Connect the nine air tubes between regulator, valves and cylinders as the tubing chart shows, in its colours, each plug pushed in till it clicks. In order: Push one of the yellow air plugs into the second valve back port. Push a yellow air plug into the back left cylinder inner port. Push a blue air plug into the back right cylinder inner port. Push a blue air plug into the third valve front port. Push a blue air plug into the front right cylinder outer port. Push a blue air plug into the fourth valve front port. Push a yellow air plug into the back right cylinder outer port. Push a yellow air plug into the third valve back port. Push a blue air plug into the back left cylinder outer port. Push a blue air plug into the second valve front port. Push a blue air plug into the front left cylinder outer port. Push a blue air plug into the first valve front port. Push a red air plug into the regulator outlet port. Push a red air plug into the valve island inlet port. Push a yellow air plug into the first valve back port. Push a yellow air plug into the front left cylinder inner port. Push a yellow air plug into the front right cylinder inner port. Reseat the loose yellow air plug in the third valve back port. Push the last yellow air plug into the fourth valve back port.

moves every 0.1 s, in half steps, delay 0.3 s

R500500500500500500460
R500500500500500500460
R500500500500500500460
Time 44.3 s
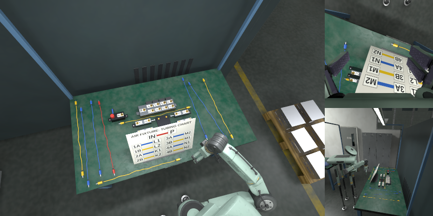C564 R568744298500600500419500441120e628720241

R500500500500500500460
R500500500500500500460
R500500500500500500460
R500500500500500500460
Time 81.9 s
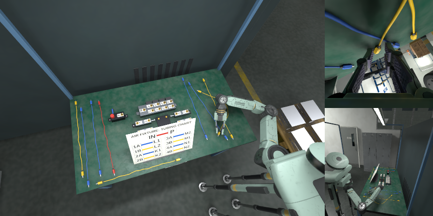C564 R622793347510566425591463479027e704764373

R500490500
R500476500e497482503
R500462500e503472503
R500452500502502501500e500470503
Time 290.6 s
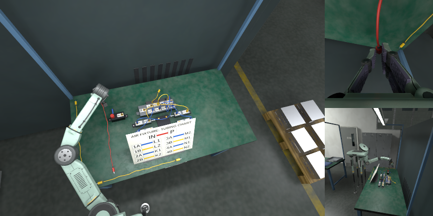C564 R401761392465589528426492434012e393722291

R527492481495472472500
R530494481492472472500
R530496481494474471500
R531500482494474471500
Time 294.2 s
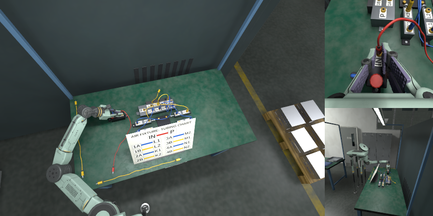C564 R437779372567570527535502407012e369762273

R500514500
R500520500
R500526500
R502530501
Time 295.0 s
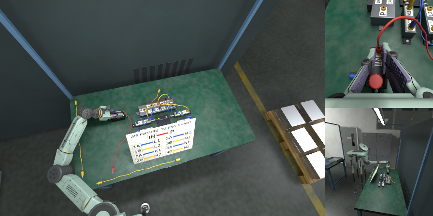C564 R437781372567568528536503407012e369764272

R502514501
R502508501
R502502501
R500498500
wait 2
R500498500
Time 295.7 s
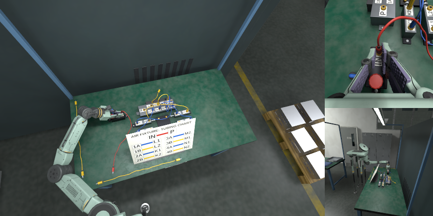C564 R437781372567569527536502407012e369763273

R500498500500500500512
hold
hold
hold
hold
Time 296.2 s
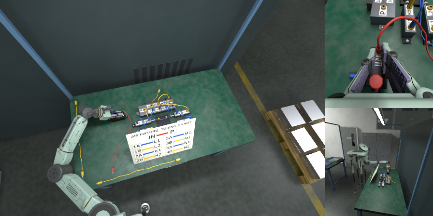C564 R437780372566570527535502407014e369763273

hold
R490490496
R480476493500500500503
R468454488
R465442485502502501500e489466491
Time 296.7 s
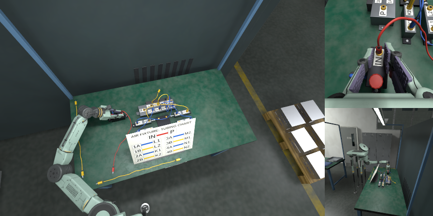C564 R437780372566570527535502407024e369763273

R477450490503516505500e502462510
R491466498504530511500e519462533
R502478501504536514500e527464539
R504478498507536514500
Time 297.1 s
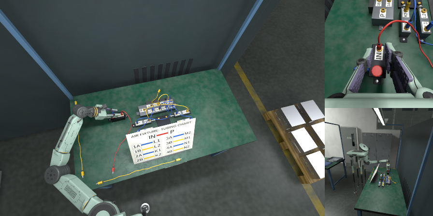C564 R430770369566570526534503406027e367756271

R502478494507536514500
R502478491507536514500
R504480490508538512500
R503482487509536511500
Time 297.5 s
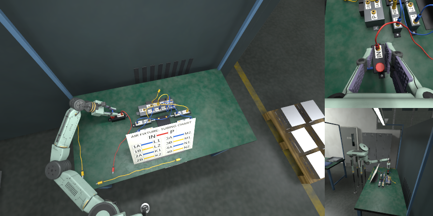C564 R430765369564575513509509401027e373750279

R502484486511536512500
R502484486512536511500
R502484483511536509500
R502486483512538508500e512482508
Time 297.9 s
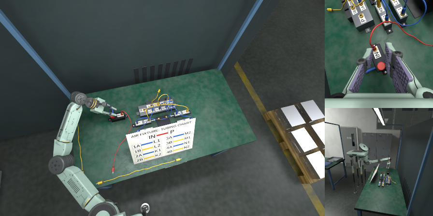C564 R431761366559580501482515403027e377745284

R503486481513538509500e509480505
R503488481513536509500e504472498
R503488479513536506500e500468494
R501488480515536505500e498474493
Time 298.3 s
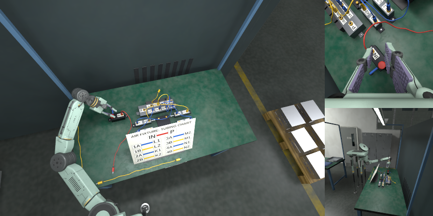C564 R431758363553584494456522413027e380741286

R500488479513536503500e498472490
R503490476513536503500e496472489
R503490476514536502500e493468483
R503490476514536502500e493472483
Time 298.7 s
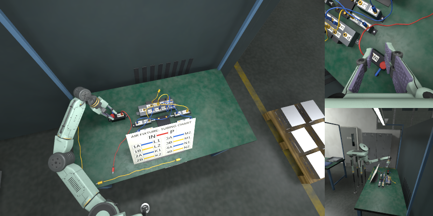C564 R432755359547588489433527431027e380735285

R503492476513536501500e493486486
R503492476514538499500e494488489
R504492474514538499500e493482486
R502492473513536498500e492488485
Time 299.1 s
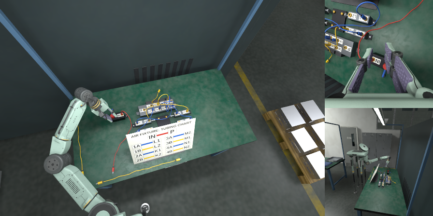C564 R432753354542590487418532453027e378730282

R501494472513536498500e491500489
R501494472514538496500e489504491
R501494472512538495500e489490482
R502494470511536496500e490486481
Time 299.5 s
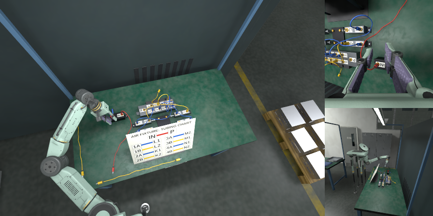C564 R433752348540591485409537480027e376728279

R502496470511536496500e491496486
R502496470512538495500e489510491
R501496469511538494500e489506488
R502498467511536494500e489488480
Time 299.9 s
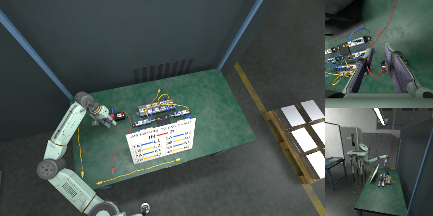C564 R433750342537591483408539509027e374727275

R502498467511536494500e489490482
R502498467508538494500e491500486
R502500467508538494500e492496485
R502500467509536492500e490492481
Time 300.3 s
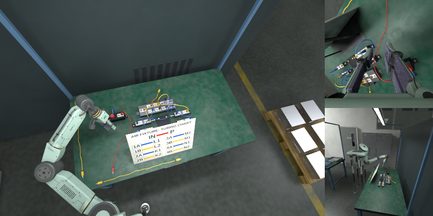C564 R433750335537591481416541536027e371726272

R502500464511538494500e489504485
R502500464509538492500e489514491
R500502466509538492500e489500482
R500502466509538492500e490492478
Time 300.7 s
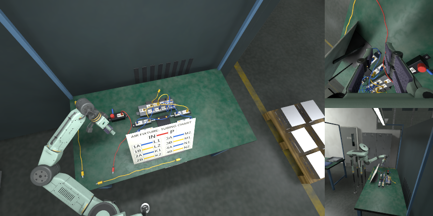C564 R434750329535591478429541557027e370726269

R502504464509538492500e489504482
R502506464509536492500e488518489
R500506466511538491500e487504481
R499506465509536489500e488498477
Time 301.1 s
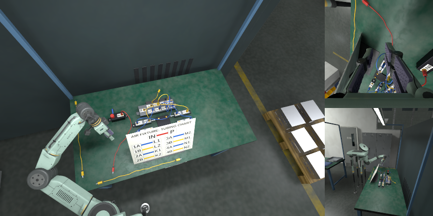C564 R434750321533591475453539579027e367727265

R500506463509536489500e488502477
R500508463509536489500e488498474
R500510466509538489500e489504480
R499510465509538489500e488522487
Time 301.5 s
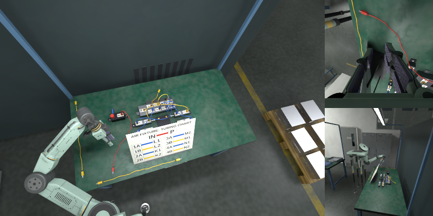C564 R434752313533591473479535591027e364728260

R499512467511536488500e488526487
R499512467509534487500e487510475
R499514467509536487500e487512478
R499516467507536485500e488524484
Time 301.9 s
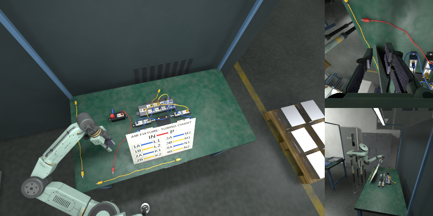C564 R434754306532590471506528596027e362731257

R498518469507536485500e490518484
R498518469509536484500e492516482
R499516470509536484500e491526486
R500518473506534484500e491530489
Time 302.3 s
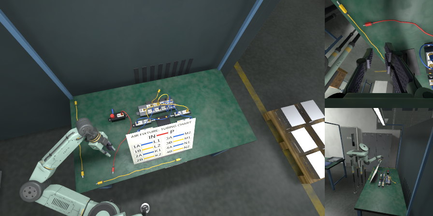C564 R434757299534589468533520592027e359734252

R499512483504520490500e497510492
hold
hold
hold
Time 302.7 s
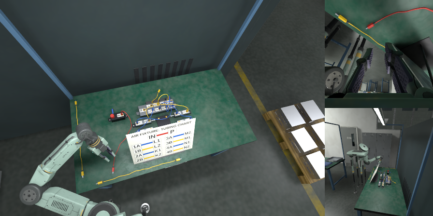C564 R434760293535587465557510582027e357738249

hold
hold
R499510492501514493500
R499520480505528485500e494526492
R498524477506534481500e493520486
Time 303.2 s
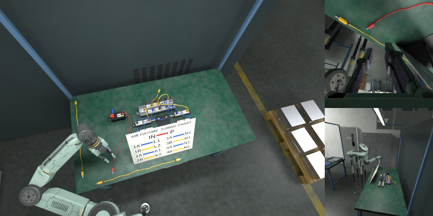C564 R434760293535587465557510581027e357738249

R498522477503534481500e494522489
R500526479503534481500e498518496
R499528480501536480500e497518495
R499528483501534480500e498520499
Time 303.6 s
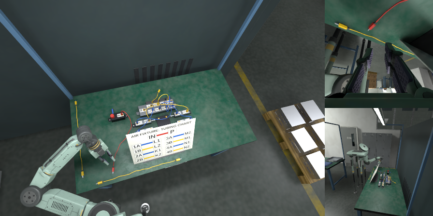C564 R433764289537584461572501569027e357742248

R499528486501534480500e500516503
R501530487500534479500e500510503
R501530487499534480500e503500508
R501532490497534479500e504502511
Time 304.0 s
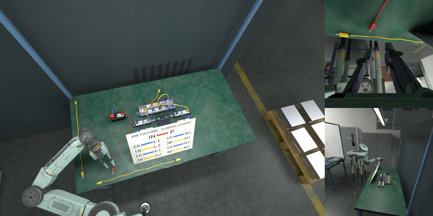C564 R433770285538579452586489549027e356746247

R499532492496534480500e504498514
R500532494496534480500e507502522
R501532496497534482500e509500526
R501526498498526485500e509504523
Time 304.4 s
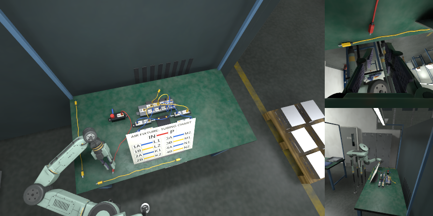C564 R433777283536572440593474525027e357747249

R501520498496520489500e505492515
hold
R500502500
hold
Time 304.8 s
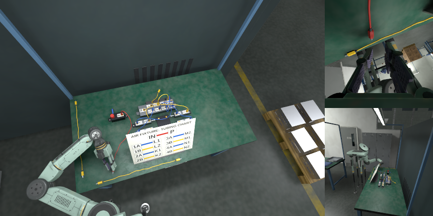C564 R433783282531566432593464507027e358748254

hold
R497526500503502497500
R494548500504502495500e495532493
R494550500e495526493
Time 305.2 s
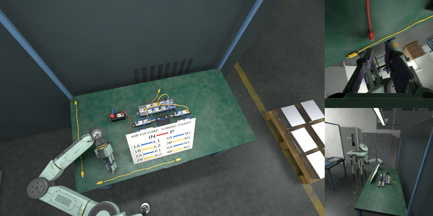C564 R433783282530566431593463506027e358747254

R497536500503500500500
R500524500
R500516500
R500512500500500500473
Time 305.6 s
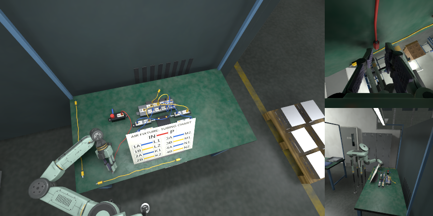C564 R433792282531566432592461504027e358752253

hold
hold
hold
hold
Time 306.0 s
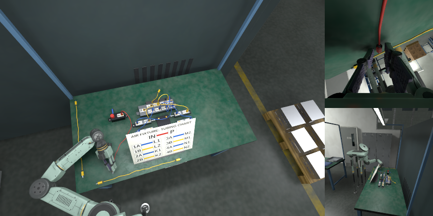C564 R432793282530566432592462504019e358753253

hold
hold
hold
R503506500
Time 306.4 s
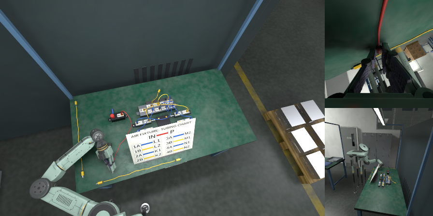C564 R432794282531566432592461504012e358753253

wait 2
R503494500
R503482500
R501462498e498476499
R499446504502500501500
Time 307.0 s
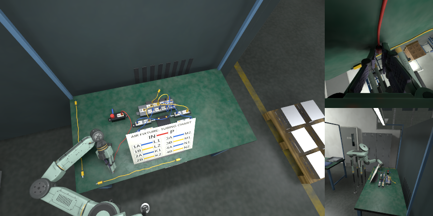C564 R432794282531566432592461504012e358754253

R492432527514498502500e503452503
R488422556527498502500e503446503
R497422574536498502500e511444515
R511428581537498503500e518450529
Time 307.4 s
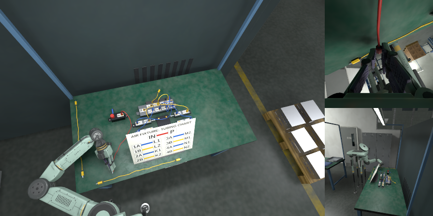C564 R433787283531567433592462504012e358749253

R525434588540498503500e522454535
R533440590538498502500e525456538
R538448591540500500500e530460542
R542452592540500500500e530464539
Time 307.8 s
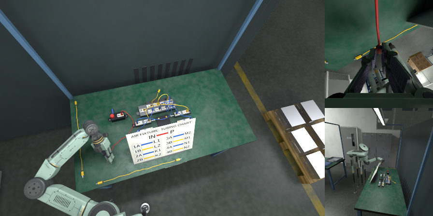C564 R433769299530583453593464495012e361736258

R546454596541500501500e533468542
R548460595541502501500e534470540
R551466594540502500500e534478540
R554468597540504500500e535478539
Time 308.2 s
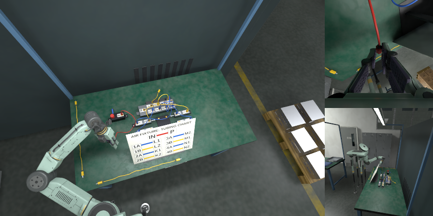C564 R441758318529593478593467486012e368728267

R555474598541504501500e535484539
R555480598543506500500e535486536
R555488598541506499500e534494535
R556494597540508500500e534502537
